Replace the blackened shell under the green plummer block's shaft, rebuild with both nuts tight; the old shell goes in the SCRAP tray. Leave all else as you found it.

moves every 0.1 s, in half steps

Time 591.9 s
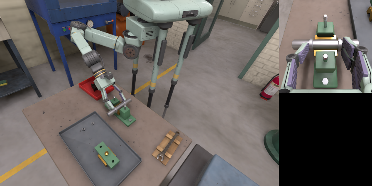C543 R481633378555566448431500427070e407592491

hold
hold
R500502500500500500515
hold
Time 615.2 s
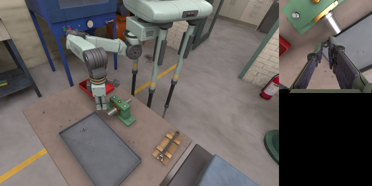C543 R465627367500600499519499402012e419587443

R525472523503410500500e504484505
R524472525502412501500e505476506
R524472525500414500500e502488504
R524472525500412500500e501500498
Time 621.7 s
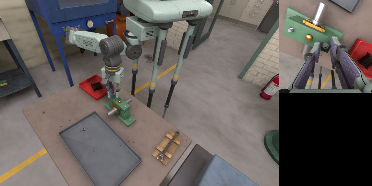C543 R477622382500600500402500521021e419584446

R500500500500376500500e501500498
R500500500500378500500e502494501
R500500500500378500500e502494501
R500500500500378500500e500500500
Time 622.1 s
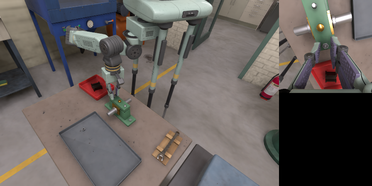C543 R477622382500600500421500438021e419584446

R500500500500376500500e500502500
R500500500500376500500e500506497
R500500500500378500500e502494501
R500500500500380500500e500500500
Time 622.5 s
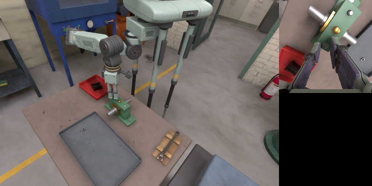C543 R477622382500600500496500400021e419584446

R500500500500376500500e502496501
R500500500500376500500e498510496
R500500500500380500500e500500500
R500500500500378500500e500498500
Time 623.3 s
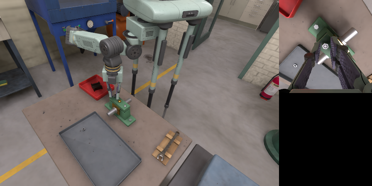C543 R477623382500600500599500512021e419584446

R500502500500468500500
hold
hold
R500500500500502500488
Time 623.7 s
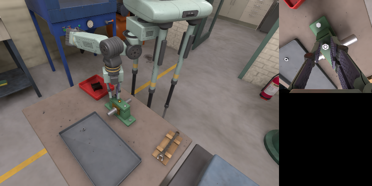C543 R477623382500600500597500526021e418585446

hold
hold
hold
hold
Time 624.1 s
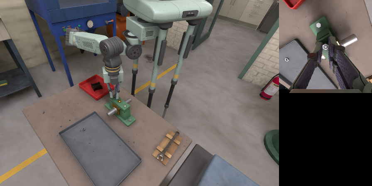C543 R477623382500600500597500525012e418585446

hold
R500500500500508500500
R500500500500548500500
R500500500500592500500
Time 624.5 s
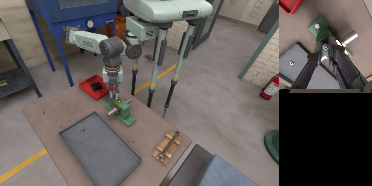C543 R477623382500600500600500503012e419584447

R501500498500616500500
R501500498500622500500
R501500498500624500500e506474512
R501500498500624500500e500502500
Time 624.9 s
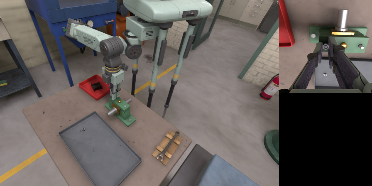C543 R477623382500600500567500425012e421576450

R501500498500622500500e498504499
R501500498500620500500e498502499
R501500498499622502500e500500500
R501500498499624502500e499500502
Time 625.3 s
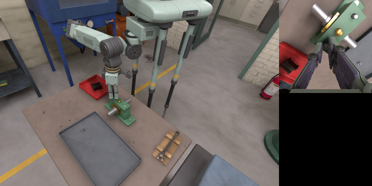C543 R477623382500600500486500401012e420576450

R501500498500622500500e500502500
R500500500500620500500e500496503
R500500500500624500500e499502502
R500500500499622502500e497508498
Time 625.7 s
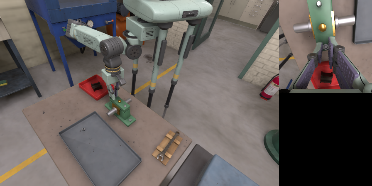C543 R477623382500600501422500438012e421576450

R500500500499622502500e498502499
R500500500500624500500e498502499
R500500500500622500500e500496503
R500500500500622500500e500500500
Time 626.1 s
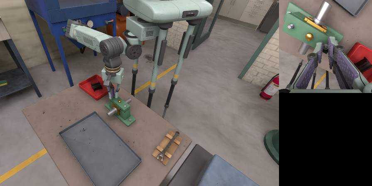C543 R477623382500600500405500530012e420577450

R500500500500622500500e500500500
R500500500500624500500e502498501
R500500500500624500500e500500500
R500500500500624500500e503494502
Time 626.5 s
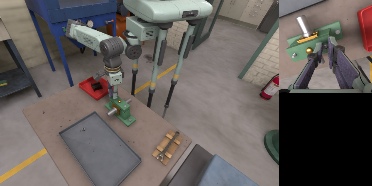C543 R477623381500600500463500593012e420576450

R500500500500620500500e500500500
R500500500500614500500e503492502
R500500500500574500500
R500500500500528500500
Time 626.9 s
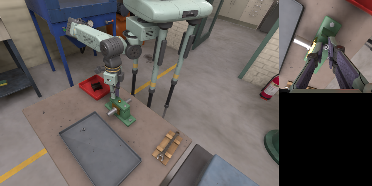C543 R477623381500600500526500596012e421575451

hold
hold
R500500500500500500510
hold
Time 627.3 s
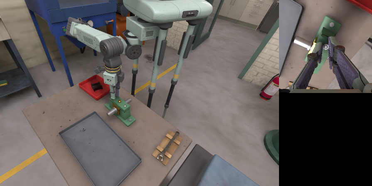C543 R477623381500600500527500596014e421574451

hold
hold
R500500500500492500500
R500496500500452500500
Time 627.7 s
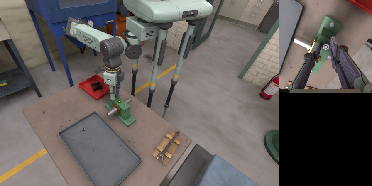C543 R477623381500600500525500597022e421574451

R500492500500408500500
R500494500500382500500e489550474
R500498500500378500500
R501500498500380500500e495528486
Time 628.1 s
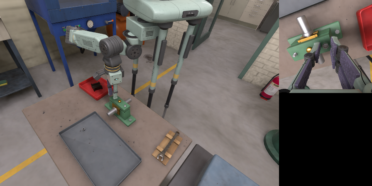C543 R477622381500600500444500583022e419583447

R500500500500376500500e500510493
R502500501500378500500e502496501
R500500500500378500500
R500500500500378500500e500500500
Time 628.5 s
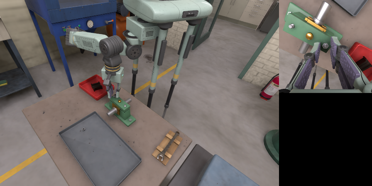C543 R477622381500600500401500511022e419585446

R500502500500380500500e500494503
R500500500500378500500e499494504
R500500500500380500500e500496503
R500500500500376500500e500500500
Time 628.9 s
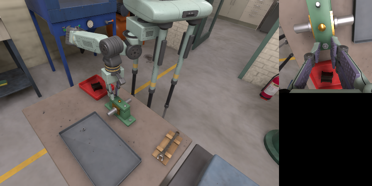C543 R477622381500600500427500431022e419584446

R500500500500378500500e500500500
R500500500498376499500e500506497
R500500500500376500500e500496503
R500500500500380500500e500500500
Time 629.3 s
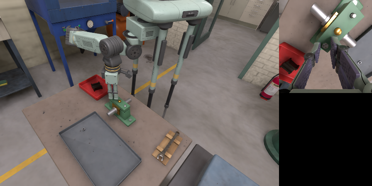C543 R477622382500600500495500400022e419584446

R500500500500378500500e502494501
R500500500500378500500e500504497
R500500500500376500500e500500500
R500500500500380500500e500500500
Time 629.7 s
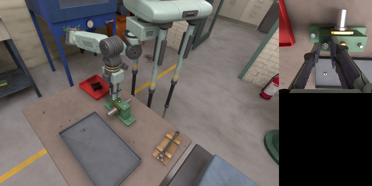C543 R477622381500600500580500440022e419584446

R500500500500380500500e500500500
R500504500500378500500e498504499
R500508500500386500500e498504499
R500508500500426500500e500502500
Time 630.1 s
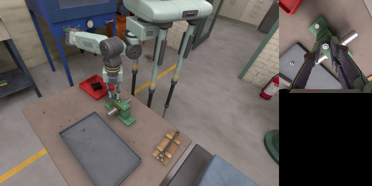C543 R477623382500600500598500518022e419585446

hold
R500500500500494500500
R500498500500500500500
R500500500500500500488
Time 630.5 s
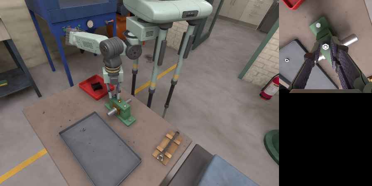C543 R477623382500600500597500524022e419585446

R500500500
hold
hold
R500500500500508500496
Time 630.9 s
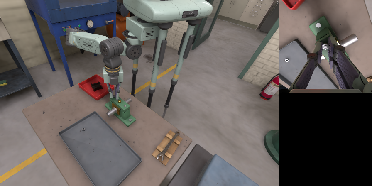C543 R477623382500600500597500524012e419585446

R500500500500548500500
R500500500500592500500
R500500500500616500500
R501500498500624500500e508464516
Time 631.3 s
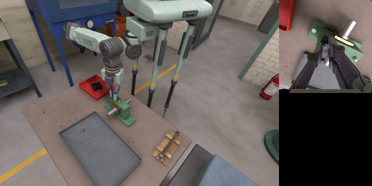C543 R477623382500600500592500461012e420579449

R501500498500622500500e506478509
R501500498500624500500e500498500
R501500498500622500500e502496501
R501500498500620500500e500500500
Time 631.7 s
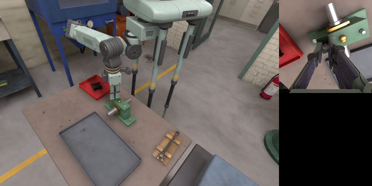C543 R477623382500600501539500408012e420577450

R501500498499622502500e500500500
R501500498499622502500e500500500
R501500498500624500500e498504499
R500500497500622500500e500496503
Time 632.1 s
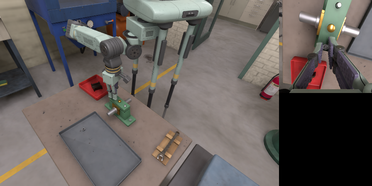C543 R477623382500600501445501416011e420577450

R498500499500620500500e499502502
R498500499499622502500e500498503
R498500499499622502500e499500502
R500500500499624502500e500498500
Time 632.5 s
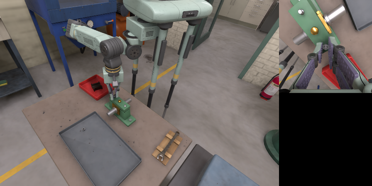C543 R478623382500600500401500488011e421576450

R498500499500624500500e500500500
R500500500500622500500e498504499
R500500500500624500500e498504499
R500500500499624502500e500500500
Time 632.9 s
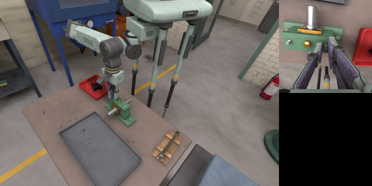C543 R477623382500600500420500560011e420577450

R500500500500622500500e500502500
R500500500500620500500e502494501
R500500500500622500500e500500500
R500500500500616500500e503490502
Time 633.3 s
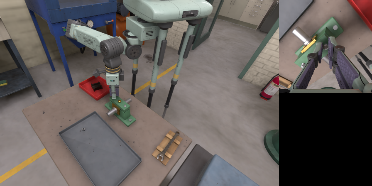C543 R477624381500600500505500600011e420576450

R500500500500574500500
R500500500500528500500
hold
hold
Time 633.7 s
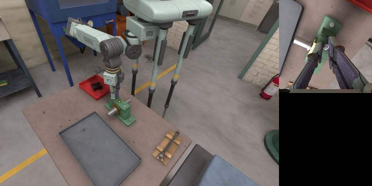C543 R477624381500600500527500596011e421575451

R500500500500500500510
hold
hold
hold
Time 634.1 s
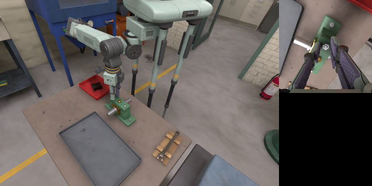C543 R477624381500600500527500596022e421575451

R500500500500492500500
R500494500500450500500
R500490500500406500500
R500494500500384500500e491548476
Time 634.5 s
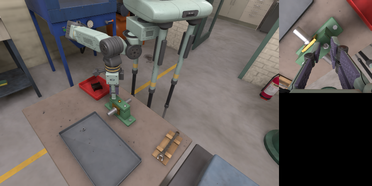C543 R477622382500600500484500599022e420578450

R500498500500378500500
R500500500500376500500e497526488
R500500500500376500500
R502500501499376502500e501500498
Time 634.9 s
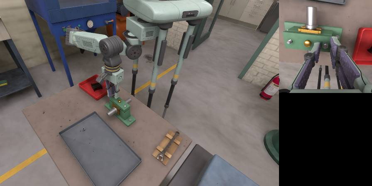C543 R477622382500600500414500551022e419585446

R501500498500376500500e500496500
R500500500500378500500e500492503
R500502500500378500500e500494503
R500502500500376500500e500500500
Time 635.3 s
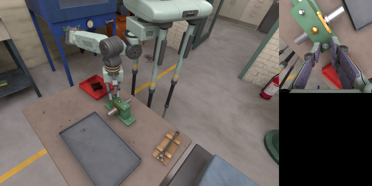C543 R477622381500600500406500467022e419584447

R500500500500378500500e500502500
R500498500500378500500e500506497
R500500500499380502500e500496503
R500500500500380500500e500504497
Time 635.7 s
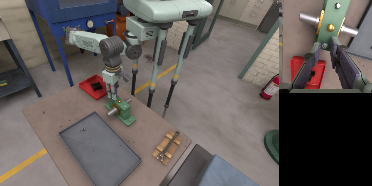C543 R477622381500600500465500406022e419584446

R500500500500376500500e499500502
R500500500500378500500e498504499
R500500500500378500500e500496503
R500500500500376500500e500496503
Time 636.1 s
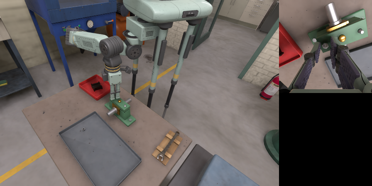C543 R477622381500600500550500413022e419585446

R500500500500378500500e500500500
R500500500500378500500e498504499
R500500500500380500500e500504497
R500504500500378500500e500496503
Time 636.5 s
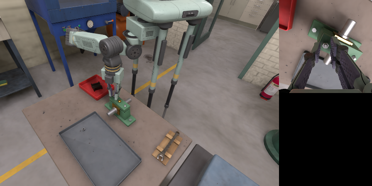C543 R477622381500600500598500481022e419585446

R500508500500384500500e499502502
R500508500500424500500
hold
hold
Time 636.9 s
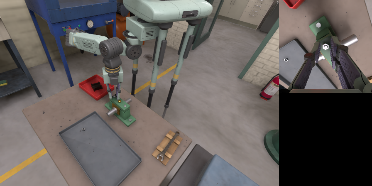C543 R477623382500600500597500526022e418586446

hold
R500500500500500500488
hold
hold
hold
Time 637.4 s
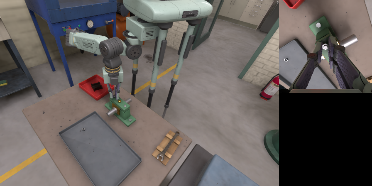C543 R477623382500600500597500526012e418586446

hold
hold
R500500500500526500497
R500500500500572500500
R500500500500608500500
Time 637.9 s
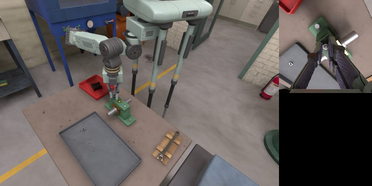C543 R477623382500600500600500503012e419583447

R500500500500620500500
R500500500500622500500e508468513
R500500500500620500500e507480508
R500500500500622500500e502496501
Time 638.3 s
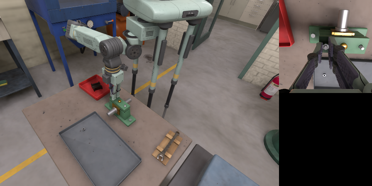C543 R477624382500600500576500435012e420577450

R500500500500624500500e501500498
R501500498500622500500e501498498
R501500498500624500500e501500498
R501500498500622500500e501500498
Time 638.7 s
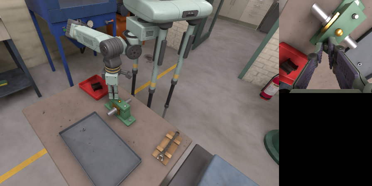C543 R477624382500600500487500401012e420576450

R500500500500622500500e500504497
R500500500500624500500e500504497
R498500499500620500500e500500500
R498500499500624500500e501500498
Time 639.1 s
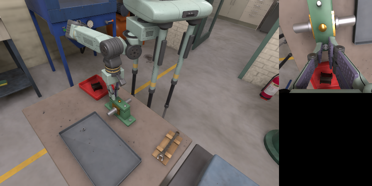C543 R477624382500600500416500446012e420577450

R498500499500622500500e502494501
R500500500500624500500e500500500
R500500500500622500500e500500500
R500500500500624500500e502498501
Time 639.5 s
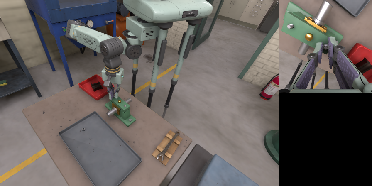C543 R477624382500600500405500530012e420577450

R500500500500622500500e501500498
R500500500500622500500e501500498
R500500500500622500500e500504497
R500500500500622500500e500504497
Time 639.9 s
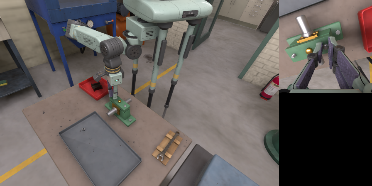C543 R477624382500600500463500593012e420577450

R500500500500620500500e500498500
R500500500500596500500
R500500500500550500500
hold
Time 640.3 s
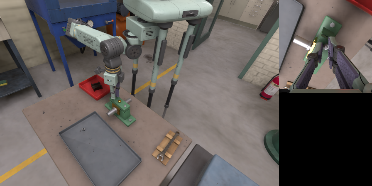C543 R477624382500600499526501597012e421575451

hold
R500500500500500500500
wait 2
R500500500500500500510
hold
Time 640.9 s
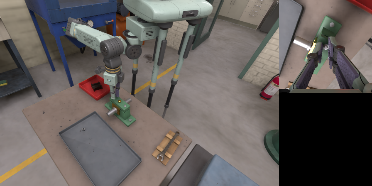C543 R477624381500600500527500596013e421575451

hold
hold
hold
hold
R500496500500474500500
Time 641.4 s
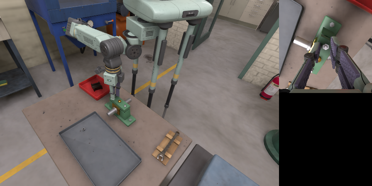C543 R477624382500600500527500596022e421575451

R500492500500430500500e493530485
R500492500500398500500e489546477
R500496500500386500500e491550476
R500500500500382500500
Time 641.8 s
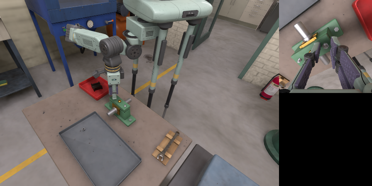C543 R477622382500600499466501594022e419582448

R500502500502384501500e499514492
R500500500500384503500e502494501
R502498501499382502500e500494503
R502500501500384500500e500500500
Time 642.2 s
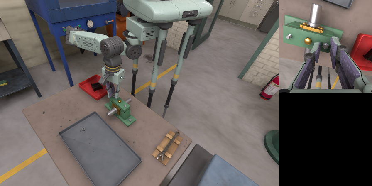C543 R477622382500600499407500538022e419584446

R500500500500386500500e500500500
R500500500500384500500e500502500
R500500500500382500500e500500500
R500500500502384501500e500502497
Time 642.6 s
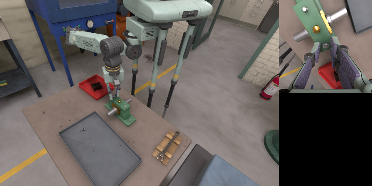C543 R477622382500600500409500458022e419585446

R500500500500384500500e501500498
R500500500500382500500e500502500
R500500500500386500500e500500500
R500500500500384500500e500492503
